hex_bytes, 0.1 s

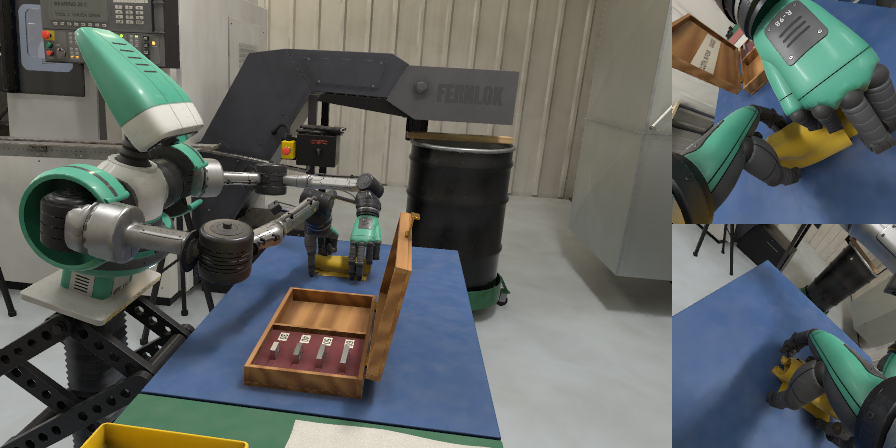R -32 479 1314, 0 100 1, 11 -1 99, 66, tips 15 6 124, 24 87 125, 6 87 125, -10 40 66, -22 39 60. L 77 479 1299, 1 100 0, 13 0 99, 66, tips 15 -6 124, 24 -88 125, 6 -87 125, -10 -40 66, -22 -39 60. Base. Camera 1344, 1 27 96, 100 -5 0

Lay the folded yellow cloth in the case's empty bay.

8008008008008008006C58008008008008008008008008008008008008008008008007FB8018008008006C7800800800800800800800800800800800800800800800800800800
